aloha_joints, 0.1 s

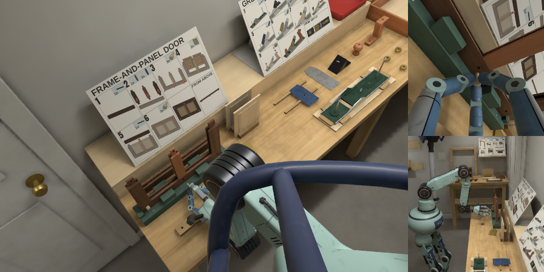R joints -29 58 130 9 -90 60, 497 243 919, 92 34 -21, 40 -78 49, 8, tips 0 -11 145, 11 6 145, -11 6 145. Torso joints 322. Base. Camera 26 263 1890, 56 -11 -82, -32 -94 -10
[-0.504, 1.006, 2.276, 0.152, -1.564, 1.048, 0.05, 0.000, -0.011, 0.145, 0.011, 0.006, 0.145, -0.011, 0.006, 0.145, 0.322, 0.000, 0.000, 0.000]

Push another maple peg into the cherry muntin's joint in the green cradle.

[-0.505, 1.066, 2.224, 0.158, -1.636, 1.047, 0.00, 0.000, -0.003, 0.141, 0.000, 0.000, 0.138, 0.000, 0.000, 0.139, 0.322, 0.000, 0.000, 0.000]
